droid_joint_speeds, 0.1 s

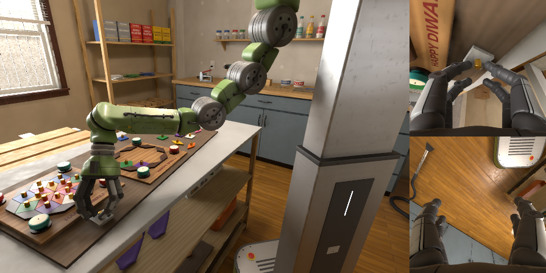R joints 44 -39 84 72 106 164 -28, 314 -424 148, 0 0 -100, 0 100 0, 126, tips 18 -74 147, 18 74 147, -18 74 147, -18 -74 147. L joints 99 28 10 61 118 106 124, -122 735 42, -49 10 -86, -21 -98 0, 21, tips 19 19 146, 18 -18 146, -18 -18 147, -18 18 146. Torso joints 764. Base. Camera -613 558 442, 91 -19 -37, -20 -98 2

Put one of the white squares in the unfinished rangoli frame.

[0.00, 0.00, 0.00, 0.00, 0.00, 0.00, 0.00, 0.00, 0.000, 0.000, 0.000, 0.000, 0.000, 0.000, 0.000, 0.000, 0.000, 0.000, 0.000, 0.000, 0.00, 0.00, 0.00, 0.00, 0.00, 0.00, 0.00, 0.84, 0.000, -0.015, -0.005, 0.000, 0.010, 0.000, 0.000, 0.012, -0.003, 0.000, 0.000, 0.000, 0.000, 0.000, 0.000, 0.00]
